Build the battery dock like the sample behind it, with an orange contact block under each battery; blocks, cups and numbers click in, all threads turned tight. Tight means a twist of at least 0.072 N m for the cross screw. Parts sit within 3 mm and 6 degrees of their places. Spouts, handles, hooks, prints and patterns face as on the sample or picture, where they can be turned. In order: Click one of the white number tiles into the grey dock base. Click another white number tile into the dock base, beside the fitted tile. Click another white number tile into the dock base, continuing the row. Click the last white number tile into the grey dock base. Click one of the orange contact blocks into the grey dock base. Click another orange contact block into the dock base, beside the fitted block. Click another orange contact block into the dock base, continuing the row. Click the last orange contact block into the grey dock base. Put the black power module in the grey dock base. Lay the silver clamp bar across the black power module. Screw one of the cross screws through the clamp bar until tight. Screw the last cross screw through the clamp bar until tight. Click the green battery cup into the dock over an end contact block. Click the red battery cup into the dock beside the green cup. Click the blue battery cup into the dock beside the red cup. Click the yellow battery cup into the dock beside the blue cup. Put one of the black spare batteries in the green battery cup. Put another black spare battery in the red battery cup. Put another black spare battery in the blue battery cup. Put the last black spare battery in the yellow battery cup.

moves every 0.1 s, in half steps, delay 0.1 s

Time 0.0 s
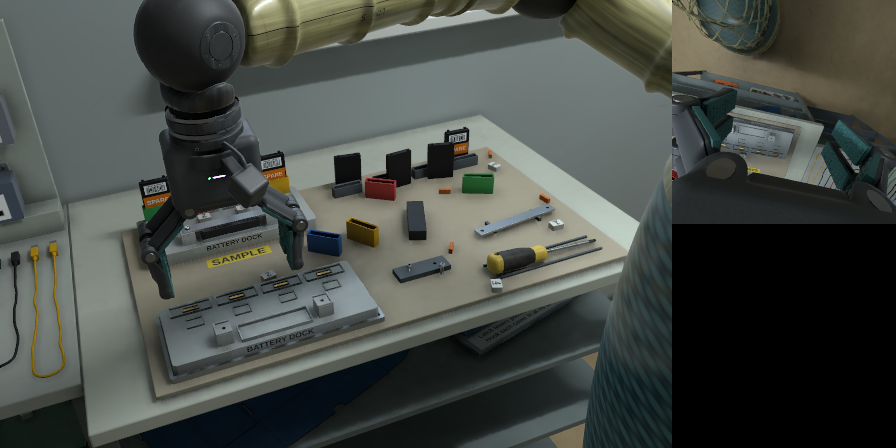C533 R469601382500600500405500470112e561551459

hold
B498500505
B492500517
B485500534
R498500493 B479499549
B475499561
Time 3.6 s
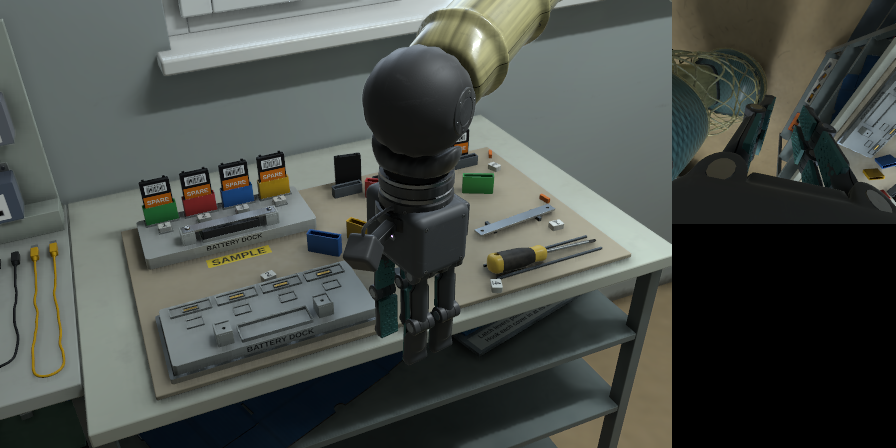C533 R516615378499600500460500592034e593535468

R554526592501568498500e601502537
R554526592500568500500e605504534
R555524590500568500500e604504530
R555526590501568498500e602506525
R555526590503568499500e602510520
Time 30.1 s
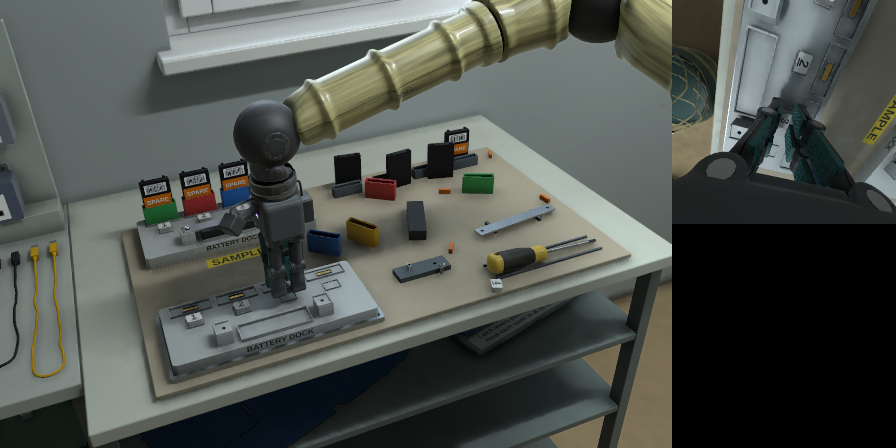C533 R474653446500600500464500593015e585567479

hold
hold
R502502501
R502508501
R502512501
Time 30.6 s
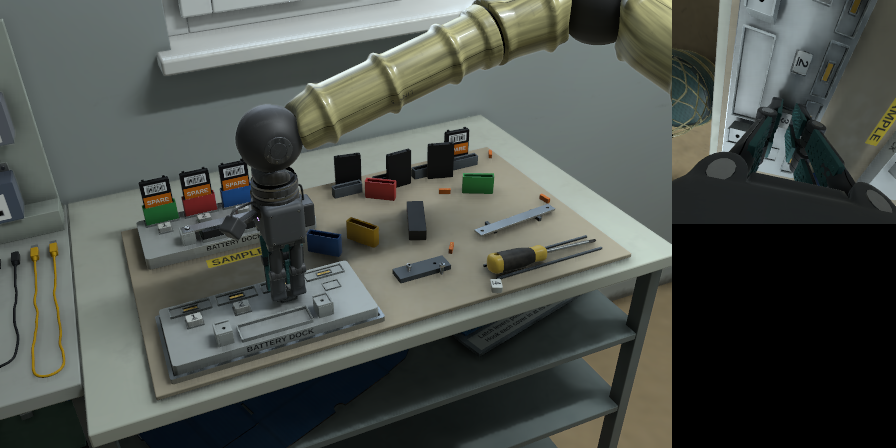C533 R474655446499600500464500593015e586567479

R500514500
R501512498
R501514498
hold
hold
R501508498
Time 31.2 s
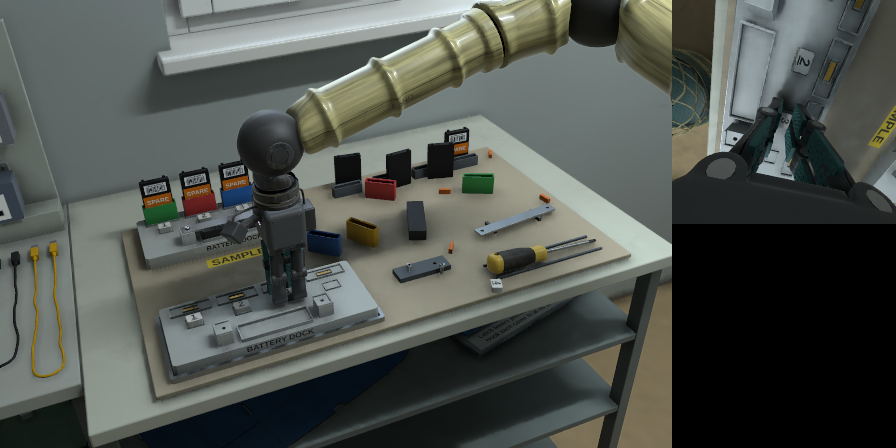C533 R474656446499600500464500593015e585568479

R501500498501500498510
R499500497501500498507
hold
R500498500
R500494500
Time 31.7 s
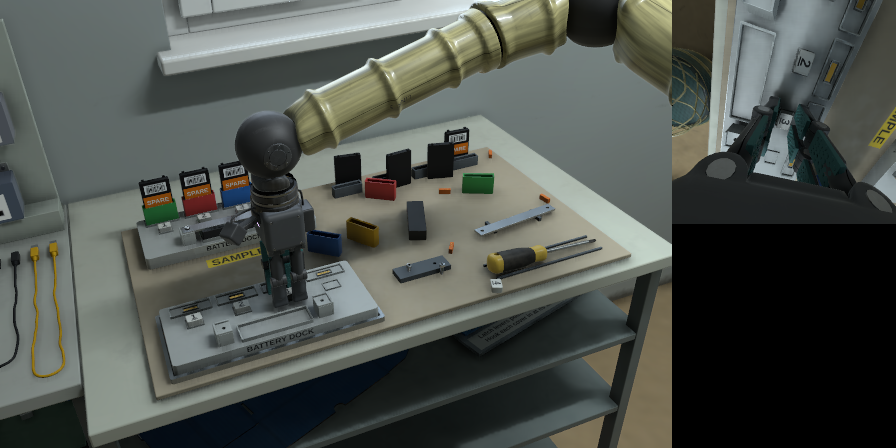C533 R474656446500600500464500593023e585567479

R500480500e506498502
R503462499500504500500
R521440502500528500500
R542424501500552500512
R573436505500566500500
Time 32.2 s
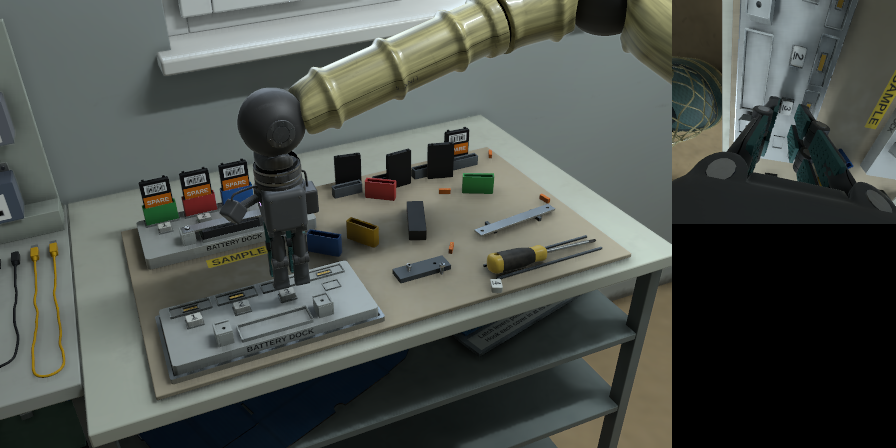C533 R478644447500600500483500599026e591560479

R598464506500570500500
R612490509500570500500
R615502508498570499500
R616508506498570499500e605484517
R616510506499570497500e604488513
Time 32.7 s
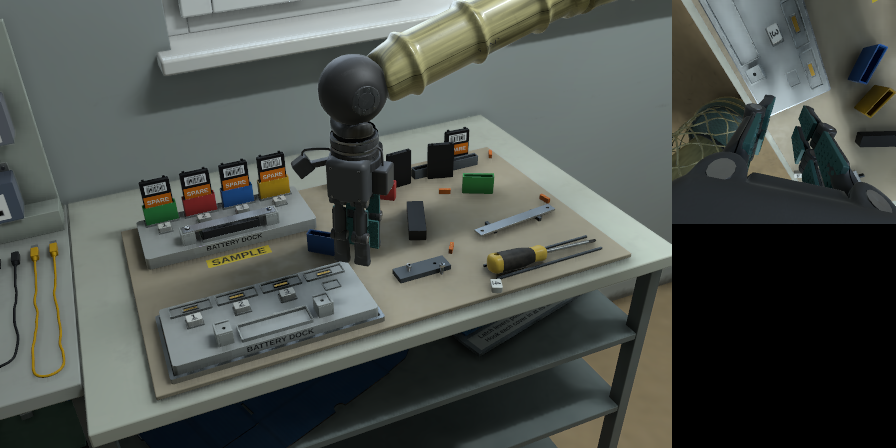C533 R507640448499600500547500588035e618551484

R617512509499570497500e606490509
R615512508501570498500e607492505
R615514508500570500500
R615518508498570499500
R609528508499570497500
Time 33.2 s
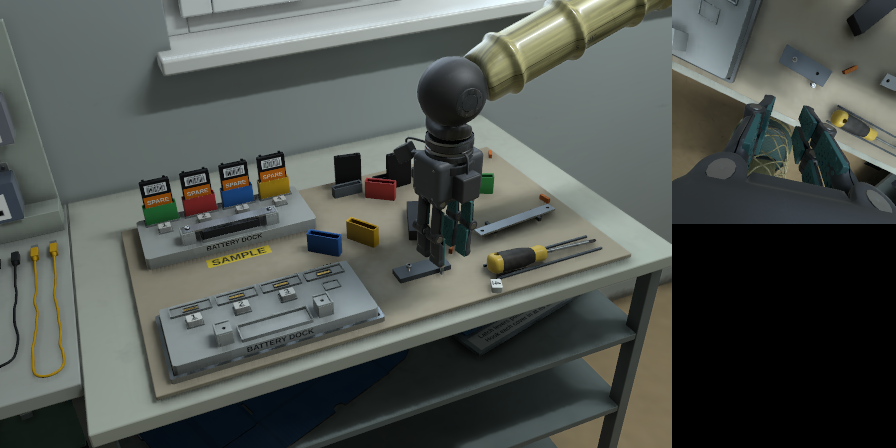C533 R538643450498600500591501541035e648550485

R594538506499568497500
R563550503499562497500
R536556501499552497500e519524505
R513548501501530498500
R502532501
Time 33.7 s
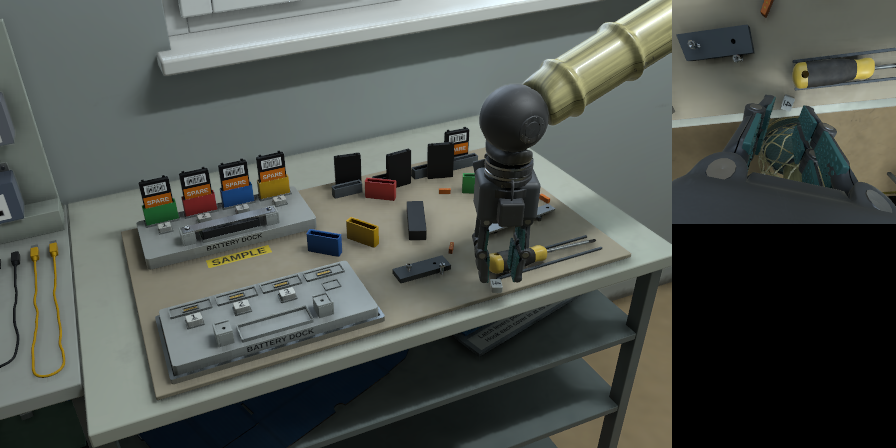C533 R553656451499600500600501493035e660555485

R500514500
hold
hold
R500510500500496500494
R498518499500494500500
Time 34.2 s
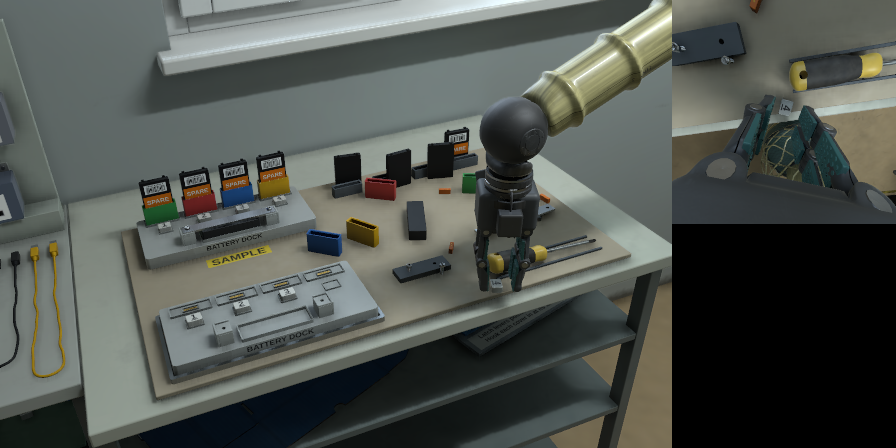C533 R553658451500600500600500493034e659556485

R498522499
R500518500
hold
R500502500
R498500499500500500472
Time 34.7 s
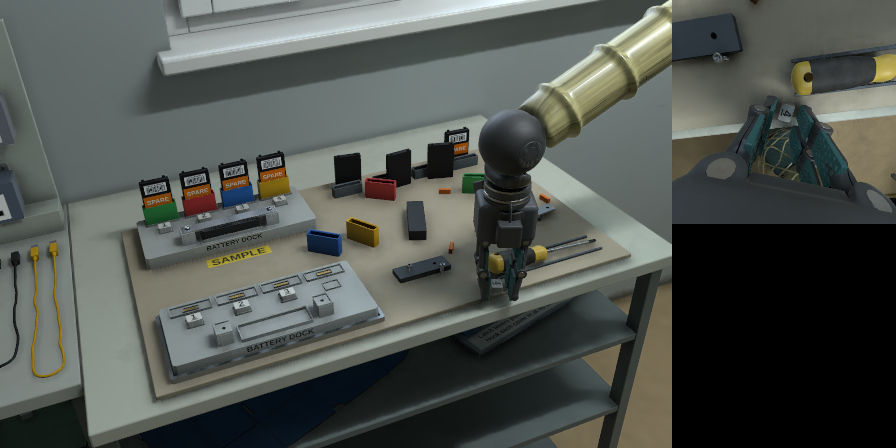C533 R553662452500600500600500495029e658557486

hold
hold
hold
hold
hold
R500482500
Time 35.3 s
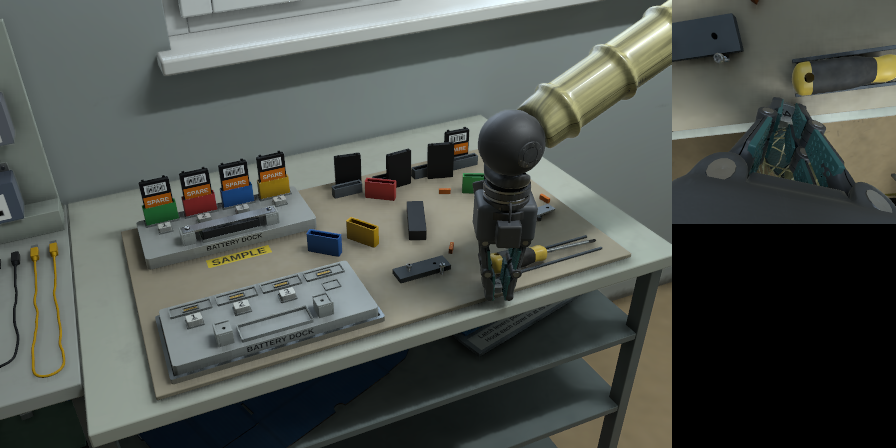C533 R553662452500600500600500495015e658557486

R500460500500498500500
R498434499500488500500
R492420499500474500500e516472487
R470422499501454498500e491478495
R449436499501438498500e462480498
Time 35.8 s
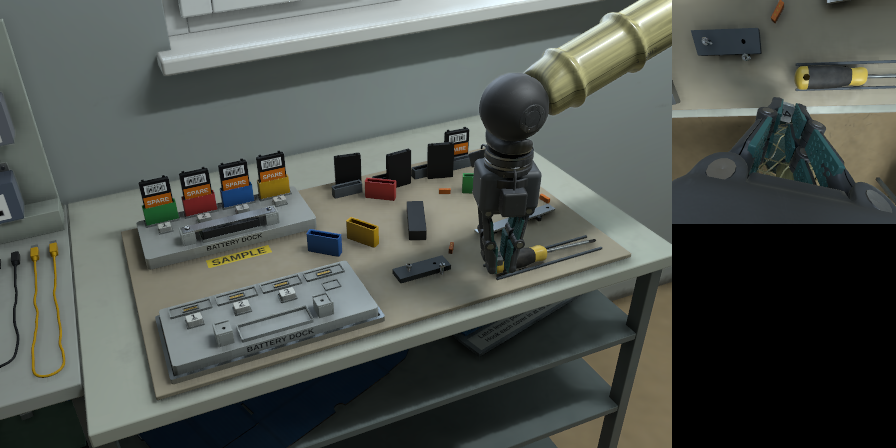C533 R550645452499600500599501515015e660551484

R426460501500432500500
R414480501500432500500
R409496501500432500500
R409506501500432500500
R411512502499432502500
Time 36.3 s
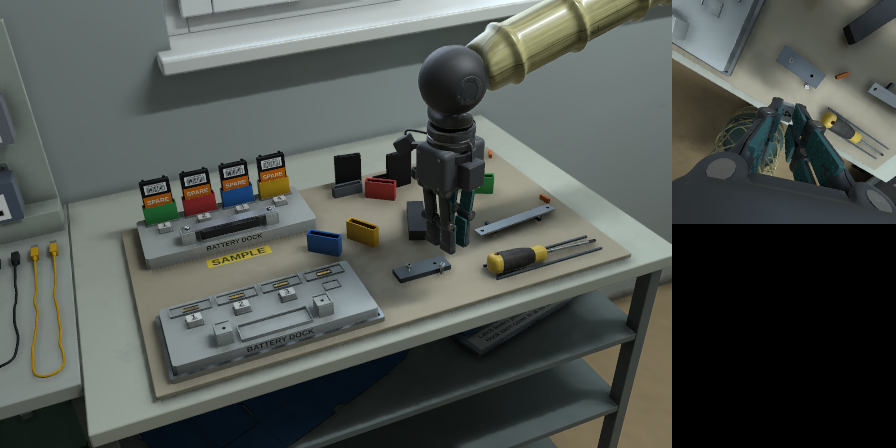C533 R528640452501600500571499571015e639549485

R411514502499432502500e418524507
R411516502501430503500e419528505
R411518502501430503500e418532502
R413522503502432501500
R418528502502432501500
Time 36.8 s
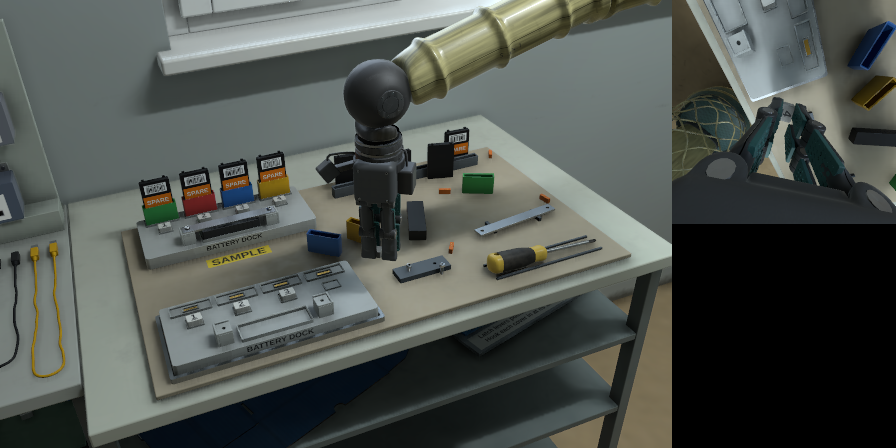C533 R505644453501600500514500599015e616556485

R429534500499432502500
R446538501499434502500
R469536503501452503500
R487530501501472503500
R498516499
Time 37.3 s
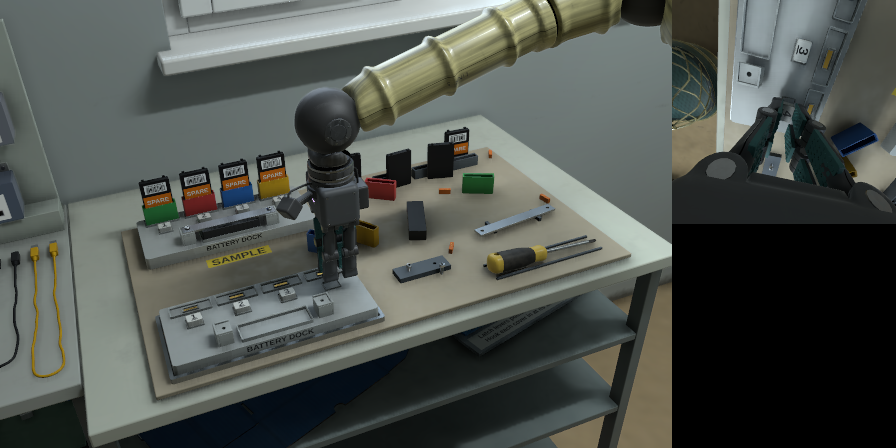C533 R492653453500600500465500594015e604564485

R500504500500496500500
R500500500
hold
hold
hold
R502504501
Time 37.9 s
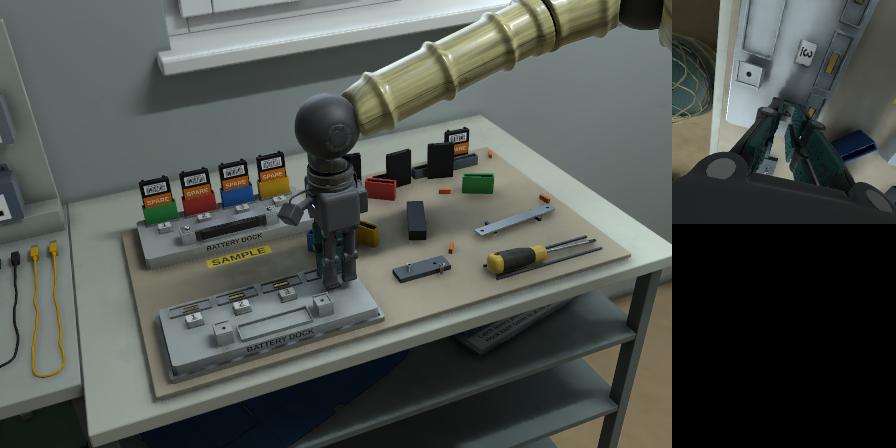C533 R492654453500600500464500593015e604565485

R502508501500502500500
R500512500
R500512500
R500512500
R500514500
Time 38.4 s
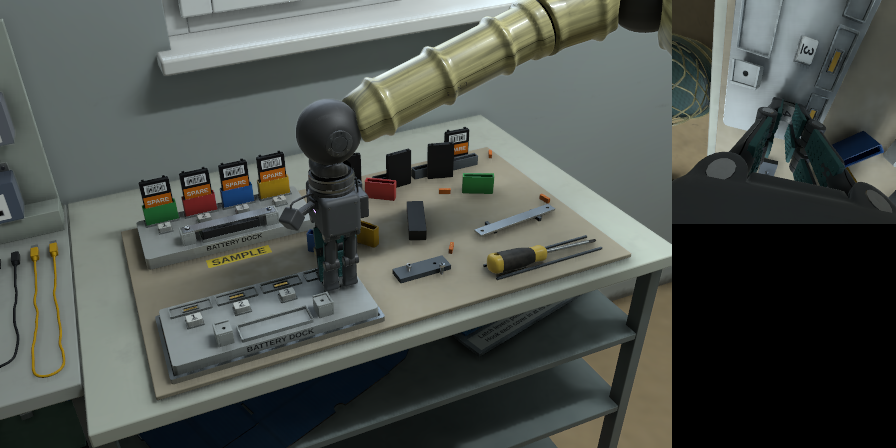C533 R493656454500600500464500593015e604566485

hold
hold
R500506500
R501500498501500498510
R501500498501500498507
R499498497
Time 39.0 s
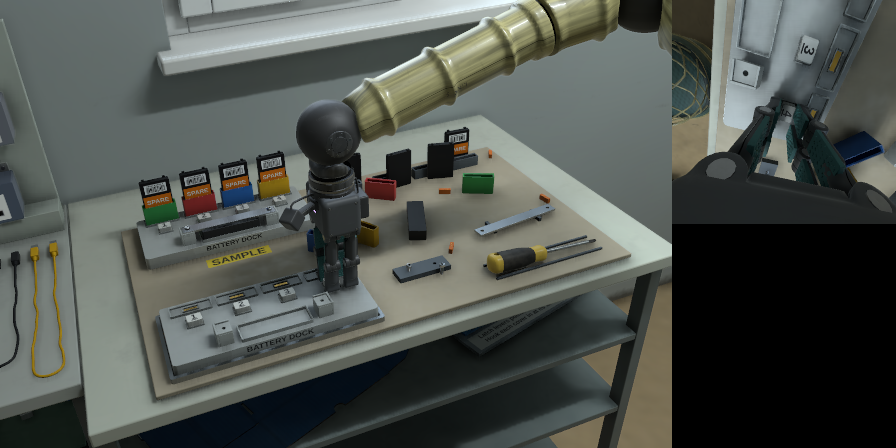C533 R493656453500600500464500593024e604565485

hold
R500496500
R502482501500496500500
R510468506500488500508
R539464522500474500500
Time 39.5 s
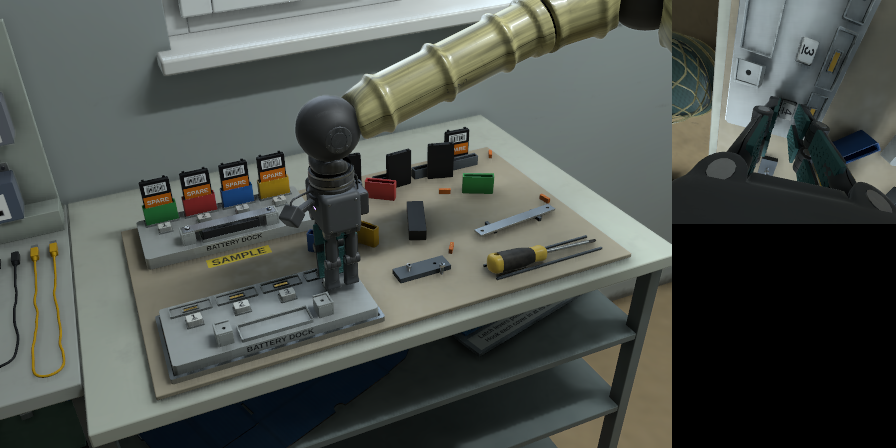C533 R493653454500600500461500592028e605564485

R570470540500462500500e585500520
R592484555500456500500e606512524
R601498561500454500500
R602506559500454500500
R602508559501454498500
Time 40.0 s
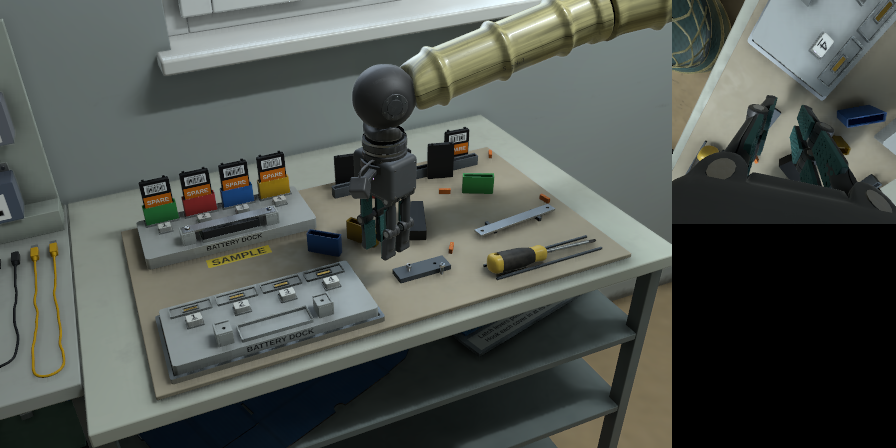C533 R520649469499600500425499566030e633566490

R598512557501456498500
R587516551501454498500
R570522540501454498500
R551528528501456498500e551530501
R528530517501468498500
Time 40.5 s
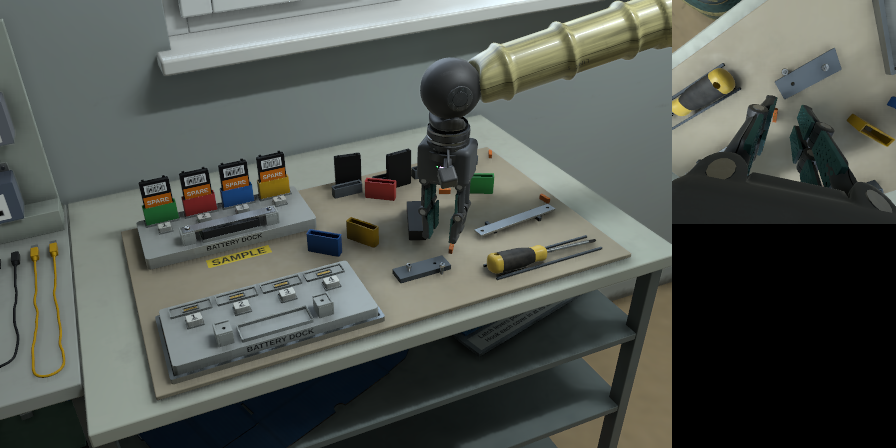C533 R538654480499600501406499534030e656572491

R510526506501482498500
R502512501
R501504498500498500500
hold
hold
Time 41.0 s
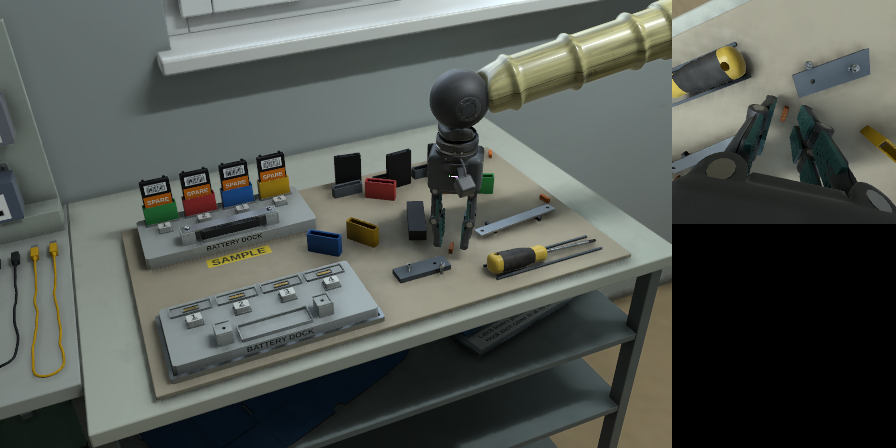C533 R540658481500600501403499525030e657574491

R498508499500504500488
R497516501500506500500
R497520501
R498516499500502500500
hold
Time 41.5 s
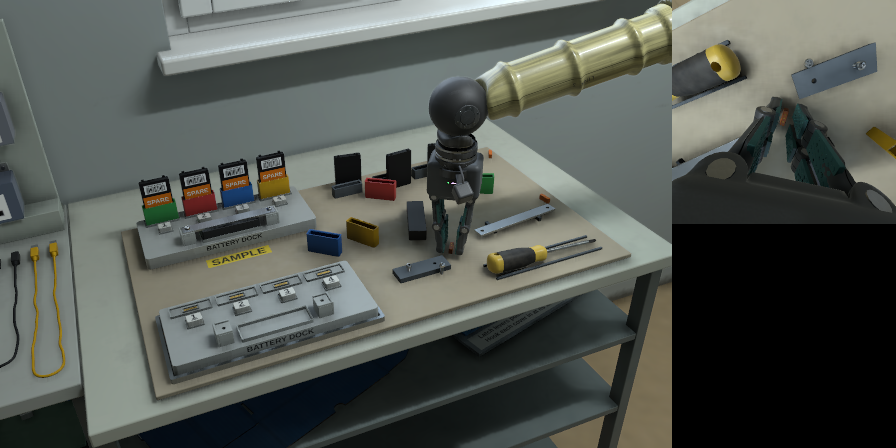C533 R540662481500600500404500528018e656576491

hold
R500498500500500500482
R500500500
hold
hold
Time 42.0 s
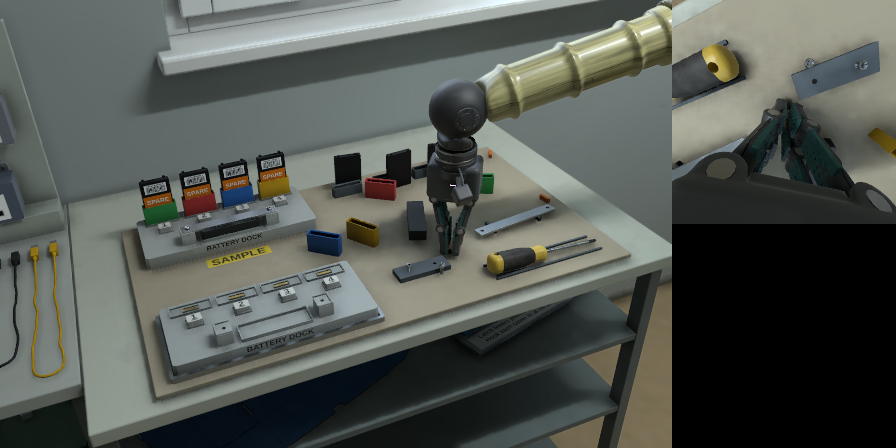C533 R540662481500600500404500528006e656576491

hold
hold
R496482499500502500500
R489464496500506500500
R460454482500514500500
R428458470500520500500
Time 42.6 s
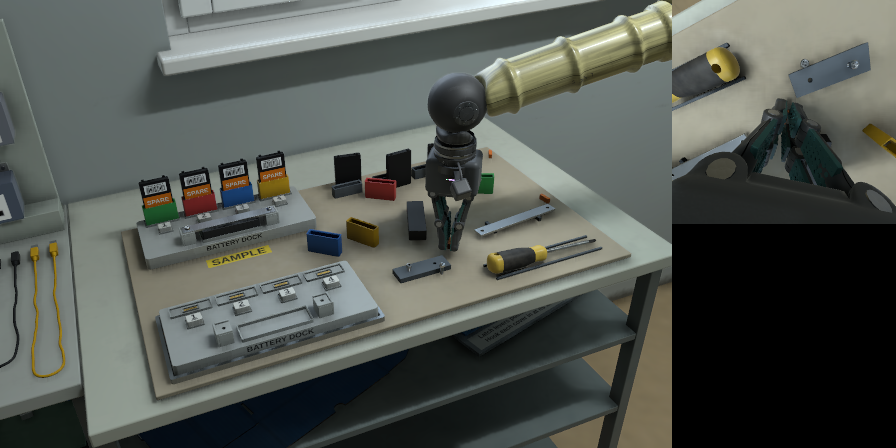C533 R538657481499600500405499532006e653573491

R401470462501524498500e399478501
R391482455500526500500
R385490453500526500500
R384492455499526502500
R384494455501526503500
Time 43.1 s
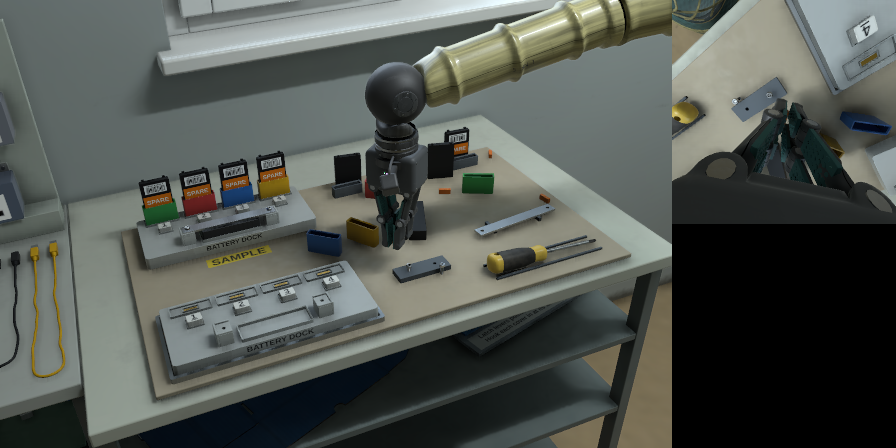C533 R510651470501600500415501553006e622567489

R387494454501526503500
R387494454502524501500e384502472
R384494455500524500500e388504467
R386494456499526502500e389502461
R387492454501526503500
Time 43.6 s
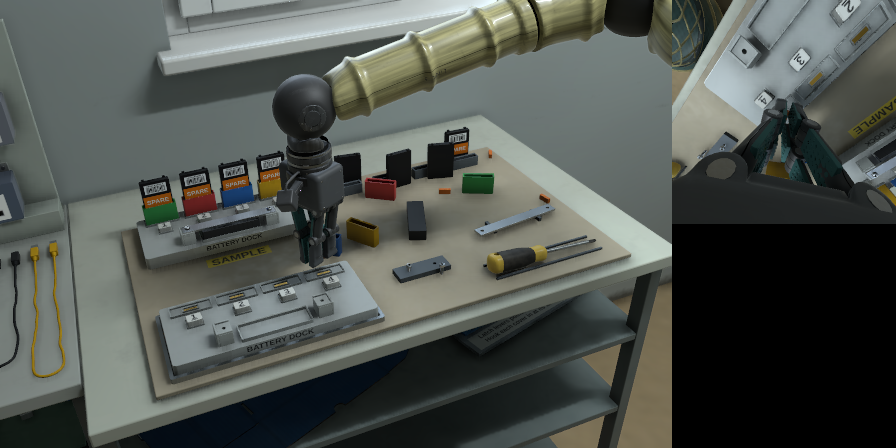C533 R479649458501600500430501571006e591566481

R387492454501526503500
R386494456501526503500
R391498460501526503500
R401504462501524503500
R418514468501524503500
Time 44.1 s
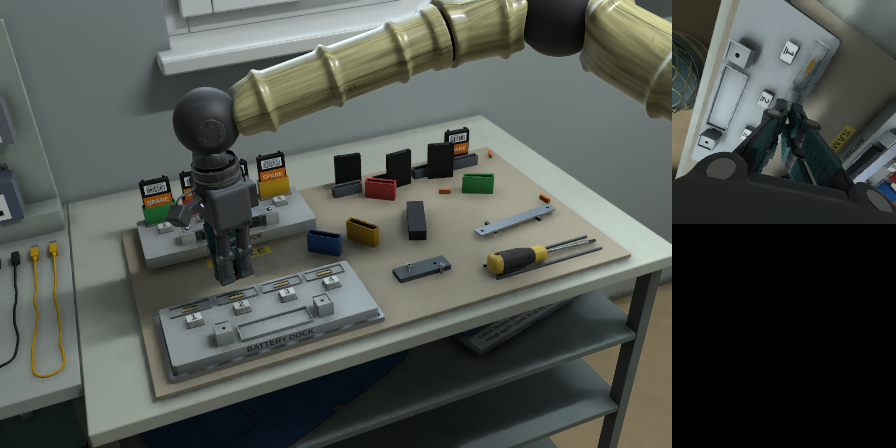C533 R449648446501600500449501586006e563568466

R440524479501524503500
R465526491501518503500
R487524499502512501500
R497514501
hold
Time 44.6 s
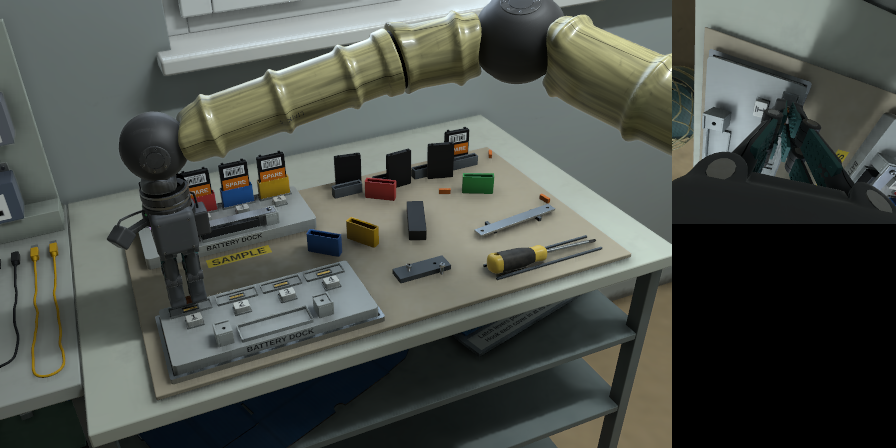C533 R438654442500600500464500593006e554572460

hold
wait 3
R502500501
hold
hold
hold
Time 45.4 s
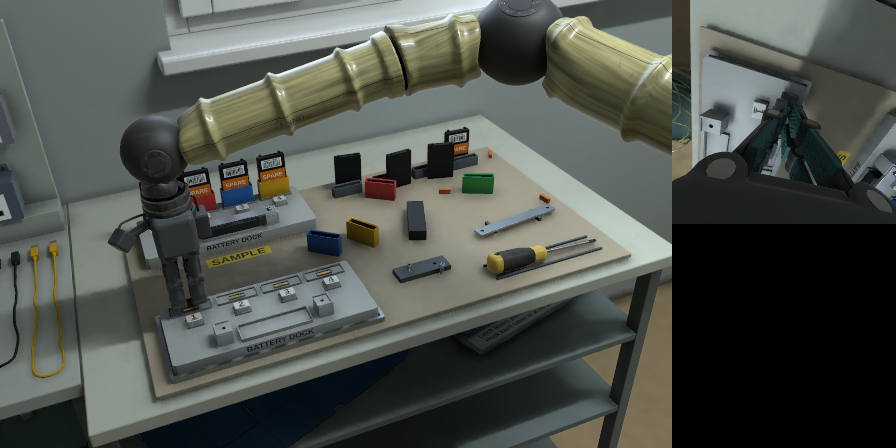C533 R438654442500600501464499593006e554572460

R500504500
R502508501
R500512500
R500514500
R501514498
R500516500
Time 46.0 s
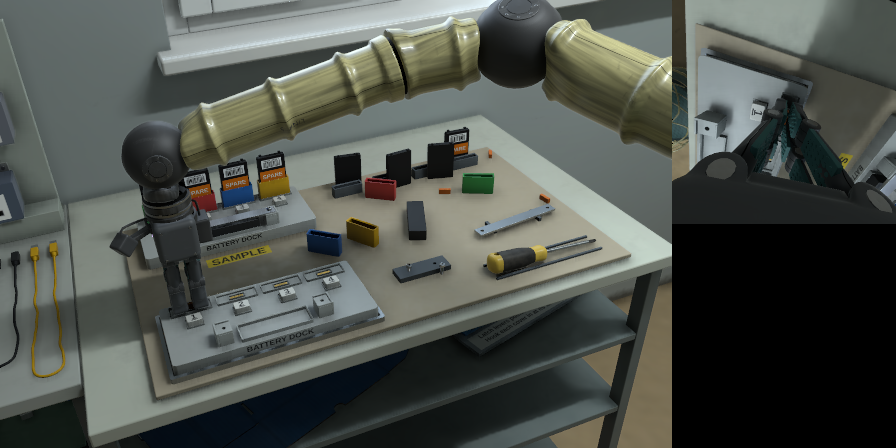C533 R438656442500600501464499593006e554573460

R500516500498500499500
R500516500
hold
hold
R500508500
R500502500500500500510
